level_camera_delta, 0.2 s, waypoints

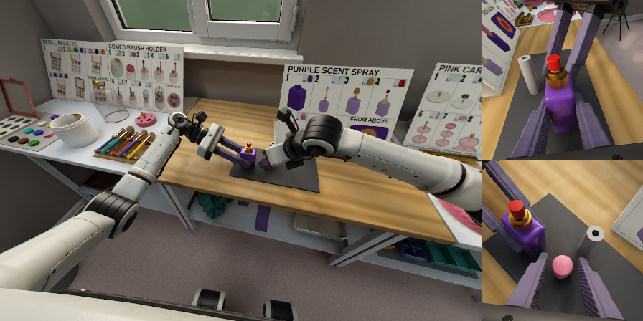R 95 405 376, -22 83 51, 92 0 40, 45. L 25 408 389, 88 42 -21, -23 0 -97, 34. Base. Camera 445, 0 73 69, 100 0 0

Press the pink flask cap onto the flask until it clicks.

R500500500500500500478 L500500500500500500490 B500500500
